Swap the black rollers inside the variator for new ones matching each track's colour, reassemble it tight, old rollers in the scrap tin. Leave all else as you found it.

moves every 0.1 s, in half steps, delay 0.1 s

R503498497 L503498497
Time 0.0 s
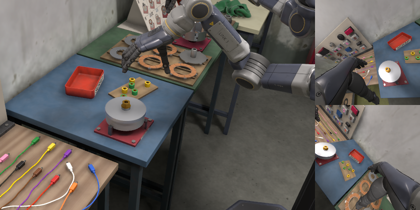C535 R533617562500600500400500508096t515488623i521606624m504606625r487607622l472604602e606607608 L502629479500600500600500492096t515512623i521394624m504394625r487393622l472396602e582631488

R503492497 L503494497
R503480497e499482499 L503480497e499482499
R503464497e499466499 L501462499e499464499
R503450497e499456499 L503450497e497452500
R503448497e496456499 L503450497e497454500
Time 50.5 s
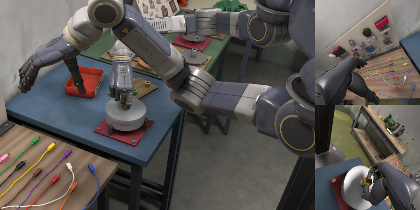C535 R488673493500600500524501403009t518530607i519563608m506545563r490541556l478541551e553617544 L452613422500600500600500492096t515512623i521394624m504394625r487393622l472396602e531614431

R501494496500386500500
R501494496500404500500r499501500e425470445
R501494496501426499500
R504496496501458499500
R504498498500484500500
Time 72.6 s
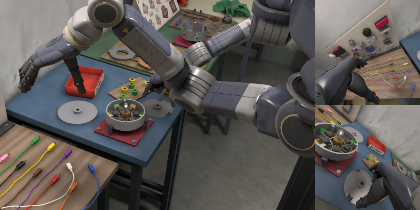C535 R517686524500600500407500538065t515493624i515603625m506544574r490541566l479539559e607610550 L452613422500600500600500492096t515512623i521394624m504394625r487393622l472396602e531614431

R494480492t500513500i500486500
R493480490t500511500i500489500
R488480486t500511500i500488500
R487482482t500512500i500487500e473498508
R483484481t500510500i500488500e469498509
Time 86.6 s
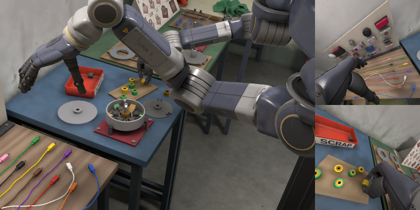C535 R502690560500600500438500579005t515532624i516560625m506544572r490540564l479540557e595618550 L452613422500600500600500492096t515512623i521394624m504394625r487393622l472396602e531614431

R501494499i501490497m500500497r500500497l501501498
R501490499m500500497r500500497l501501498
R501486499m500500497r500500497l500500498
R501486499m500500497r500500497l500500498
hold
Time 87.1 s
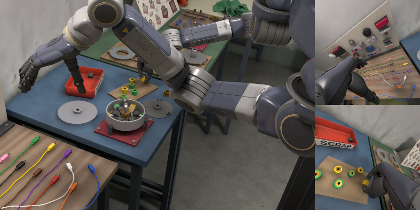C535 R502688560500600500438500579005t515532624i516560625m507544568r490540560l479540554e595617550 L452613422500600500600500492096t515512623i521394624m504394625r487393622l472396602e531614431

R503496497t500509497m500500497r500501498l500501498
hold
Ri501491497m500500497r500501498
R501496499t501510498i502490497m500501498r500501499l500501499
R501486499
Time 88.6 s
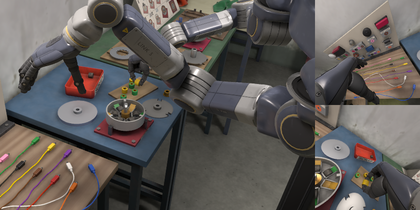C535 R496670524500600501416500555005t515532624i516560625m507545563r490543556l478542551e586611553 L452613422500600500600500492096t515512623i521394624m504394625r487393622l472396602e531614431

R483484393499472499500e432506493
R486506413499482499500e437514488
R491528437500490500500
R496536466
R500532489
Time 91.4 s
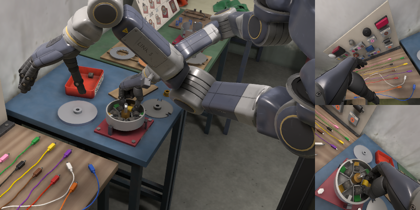C535 R491680501500600500408500540010t515529624i516563625m507545563r490543556l478542551e569619549 L452613422500600500600500492096t515512623i521394624m504394625r487393622l472396602e531614431

R500462497500496500500m500500506r500498506l501498505
R494468497500474500500t500499500i500502500m500499505r500500505l500499503
R489480497500448500500i500501500m499499507r500500503l501498505e516444521
R483490498500430500500r500500502l500499504e512426522
R483494495500424500500m500500505r500500502e499414518
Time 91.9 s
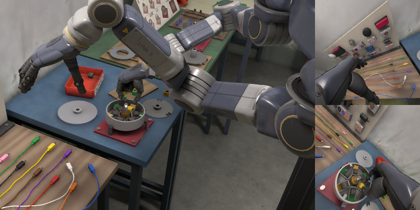C535 R490673501500600500402500521013t515527624i515567625m507544569r490541561l478540555e571611552 L452613422500600500600500492096t515512623i521394624m504394625r487393622l472396602e531614431

R484496496500430500500m500500502r500500502e489420512
R486498498499440501500m500500502r500500502l501500501e475428501
R486500498499446501500r500500502l501500501e469438498
R486506498499448501500r500500502e472474495
R486512498499452501500
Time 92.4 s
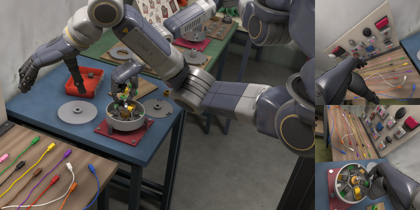C535 R485673500501600501408501460014t515527624i515567625m506543574r490541564l479539559e567591554 L452613422500600500600500492096t515512623i521394624m504394625r487393622l472396602e531614431

R493520496499468501500r500499501
R501526496
R503526497
R503520497
R503514497
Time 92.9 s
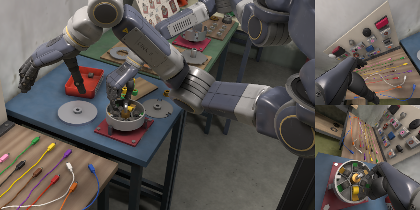C535 R483678500500600500420500440014t515527624i515567625m506543574r490540566l479539559e565598553 L452613422500600500600500492096t515512623i521394624m504394625r487393622l472396602e531615431

R503508497t500502500i500498500e491498497
R503506497t500504499i500496499e491498497
R501504499t500502500i500498500e496502499
R503504497t500504500i500496500e499508499
hold
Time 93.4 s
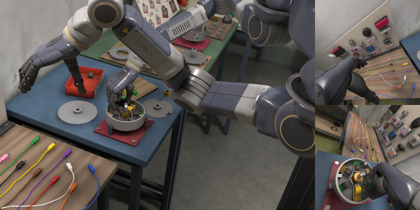C535 R483681500500600500420500440010t515529624i515565625m506543574r490540566l479539559e564598553 L452613422500600500600500492096t515512623i521394624m504394625r487393622l472396602e531614431

Rt500498500i500496500
Rt501504499i501495499
Rt501506498i501494498m500500498r500501498l500500498
R501498499t501508498i501493498m500500497r500500497
R501496499m500500497r500500497l500500497
R503492497m500500497r500500497
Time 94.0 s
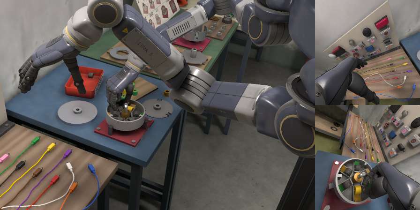C535 R483681500500600500420500440006t515532624i516561625m506543572r490540564l479539558e564598553 L452613422500600500600500492096t515512623i521394624m504394625r487393622l472396602e531614431

R503486497t501506499i501494498m500500497l500501498
R501482499t500507499i501493498m500500497r500501498
Rt500509498i501492497m500500497r500501498l501501498
R501494499t501510497i501491497r500501498
Rt501512497i501489497m500501498r500501498l500501498
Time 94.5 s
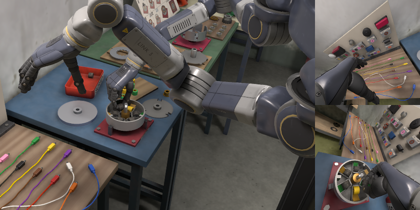C535 R483679500500600500420500440005t515533624i516561625m506544568r490541561l478540555e565597553 L452613422500600500600500492096t515512623i521394624m504394625r487393622l472396602e531614431

Rt502513496i502488496m500501498r500501498
hold
R503490497t502514495i503485495m500500498r500501498l500500498
R503480497
R501470499
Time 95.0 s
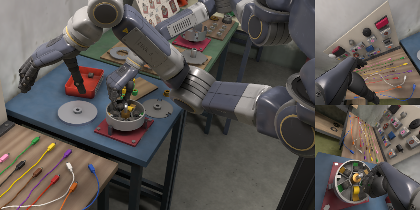C535 R483678500500600500420500440004t515533624i516560625m506545565r490542558l478541553e565597553 L452613422500600500600500492096t515512623i521394624m504394625r487393622l472396602e531614431

R500462500
R486456523500506500500
R469456553500514500500i501486495m500501499r500501499e501478501
R455476579500526500500
R445500593500538500500
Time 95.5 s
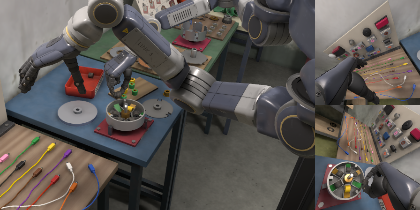C535 R480668506500600500417500444004t515533624i516560625m506545564r490543557l478541551e567592554 L452613422500600500600500492096t515512623i521394624m504394625r487393622l472396602e531615431

R442514599500544500500
R442518599501544501500e467504491
R443518601503546500500
R442514602503546500500
R443518601501544501500
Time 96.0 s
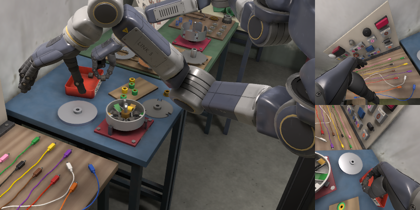C535 R464671533501600500402501480005t515533624i516560625m507545563r490544556l478541551e561593552 L452613422500600500600500492096t515512623i521394624m504394625r487393622l472396602e531614431

R443522598501542501500e448524476
R453538582501532501500e443534470
R463552562501518501500
R482554533503508500500
R497548509
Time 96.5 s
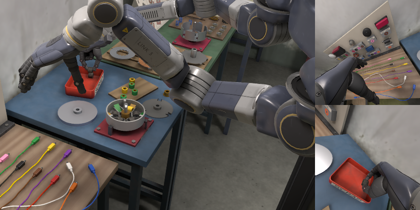C535 R449680558500600499401500512005t515533624i516560625m507545563r490544556l478541551e548602546 L452613422500600500600500492096t515512623i521394624m504394625r487393622l472396602e531614431

R503536497
R503526494
R501516496501500501500
R503510497t501512497i502489497
R501504499t501504499i501496499
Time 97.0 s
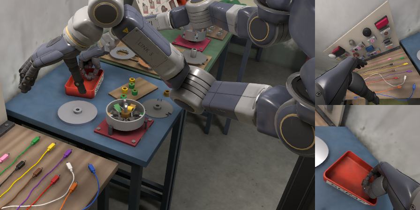C535 R449690559500600500401500513005t515533624i516560625m507545563r490544556l478541551e545609542 L452613422500600500600500492096t515512623i521394624m504394625r487393622l472396602e531614431

R503500497t500499500i500501500
Rt500498500i499502500
R503500497t500497500i499503500
Rt500496500i500504500
Rt500494500i500506500m500500503r500500503l500499503
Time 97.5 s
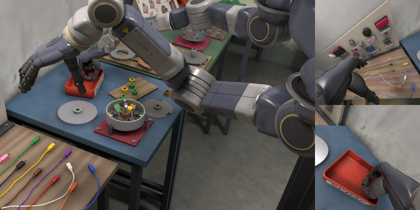C535 R449691559500600500401500514009t515531624i515563625m507545563r490544556l478541551e545610542 L452613422500600500600500492096t515512623i521394624m504394625r487393622l472396602e531614431

Rm500498507r500498506
Rm500500506r500499503l501497504
Rt500498500i500502500m500500504r500498505l501499505
R504496496m500501503r500498503
Rr500498503
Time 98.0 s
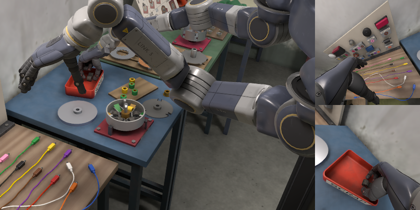C535 R449691559500600500401500514017t515525624i515569625m507545569r490542561l479539556e545610542 L452613422500600500600500492096t515512623i521394624m504394625r487393622l472396602e531614431

R503496497m500500502r500500502l500500502
Rm500500502r500500502
hold
R503492497m500500501
R503484497m500499501
R504474498
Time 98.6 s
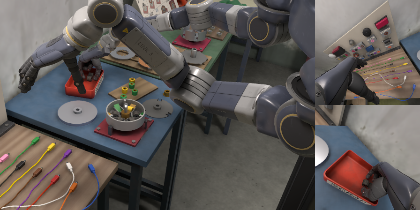C535 R449690559500600500401500513018t515524624i515570625m507545573r490540566l478539560e546609542 L452613422500600500600500492096t515512623i521394624m504394625r487393622l472396602e531614431

R503460497
R513450495m500500501e515462517
R539444490e539448531
R569450488e565442539
R596470483e580446537
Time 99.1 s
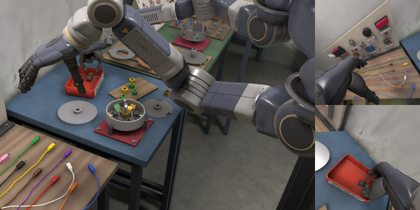C535 R452680558500600501401500514018t515524624i515570625m507544574r490540566l478539560e551600548 L451613422500600500600500492096t515512623i521394624m504394625r487393622l472396602e531614431

R610488480e584450530
R611494479e580454520
R608498479e578458513
R604506477e572470508
R587516481e560484504
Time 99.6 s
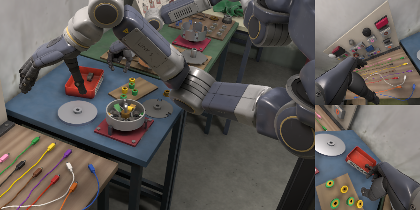C535 R480676554500600501401500514018t515524624i515570625m507544574r490540566l478539560e574585555 L452613422500600500600500492096t515512623i521394624m504394625r487393622l472396602e531615431

R560532486e534506502
R534534491
R514524494
R503512497
R501502499
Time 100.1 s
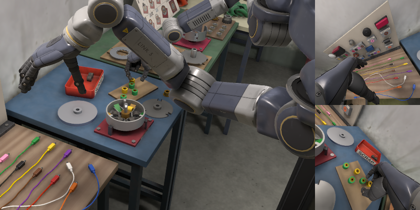C535 R495683551500600500401500514018t515524624i515570625m507544574r490540566l478539560e583586556 L452613422500600500600500492096t515512623i521394624m504394625r487393622l472396602e530615431

hold
hold
hold
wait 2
R500500497
hold
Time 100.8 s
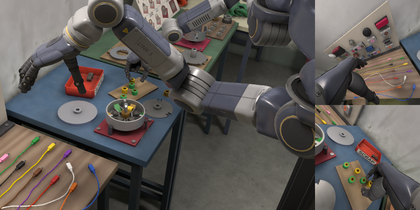C535 R495683552500600500401500514018t515524624i515570625m507544574r490540566l478539560e583586556 L452613422500600500600500492096t515512623i521394624m504394625r487393622l472396602e530615431

hold
R501498499
hold
R501500499
R503508497
R504518498e501528501
R503520500e508536500
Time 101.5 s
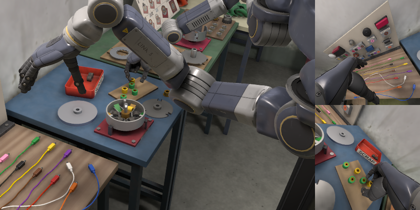C535 R494685552500600500401500514018t515524624i515570625m507544574r490540566l478539560e583587556 L452613422500600500600500492096t515512623i521394624m504394625r487393622l472396602e530615431

R501516499e506530500
R499510499e497518500
R493510499
R489512500
R487512502
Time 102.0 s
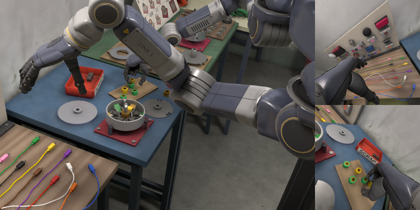C535 R493687552499600500401499513018t515524624i515571625m507544574r490540566l478539560e584593556 L452613422500600500600500492096t515512623i521394624m504394625r487393622l472396602e530615431

R487510499
R487508499i499498500
R484502499i499497500
R482498499i500498500
R487496499
